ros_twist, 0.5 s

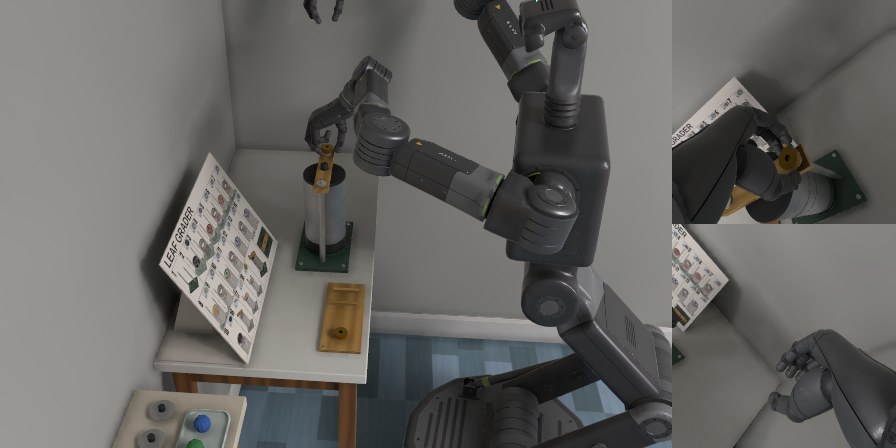R 585 -404 484, 0 0 -100, 89 45 0, 27, tips 15 26 124, 21 68 126, 4 68 125, -12 68 121, -28 70 109. L 524 -163 253, 1 1 -100, -99 -16 -1, 31, tips 15 -22 125, 24 -73 125, 6 -63 126, -10 -40 66, -21 -39 59. Base. Camera 128 1311 1132, 20 -78 -59, -97 -24 0

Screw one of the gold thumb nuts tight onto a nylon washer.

right_twist: {linear: {x: -0.001, y: 0.000, z: 0.000}, angular: {x: 0.00, y: 0.00, z: 0.00}}
right_gripper: {position: 0.028}
right_thumb: {thumb_x: 0.000, thumb_y: 0.000, thumb_z: 0.000}
right_index: {index_x: 0.000, index_y: 0.000, index_z: 0.000}
right_middle: {middle_x: 0.000, middle_y: 0.000, middle_z: 0.000}
right_ring: {ring_x: 0.000, ring_y: 0.000, ring_z: 0.000}
right_little: {little_x: 0.000, little_y: 0.000, little_z: 0.000}
left_twist: {linear: {x: -0.001, y: 0.000, z: 0.000}, angular: {x: -0.01, y: 0.00, z: -0.09}}
left_gripper: {position: 0.004}
left_thumb: {thumb_x: 0.010, thumb_y: -0.083, thumb_z: -0.038}
left_index: {index_x: -0.004, index_y: 0.045, index_z: -0.013}
left_middle: {middle_x: -0.002, middle_y: 0.034, middle_z: -0.020}
left_ring: {ring_x: 0.000, ring_y: -0.001, ring_z: -0.010}
left_little: {little_x: 0.002, little_y: 0.000, little_z: -0.007}
cmd_vel: {linear: {x: 0.000, y: 0.000}, angular: {z: 0.000}}
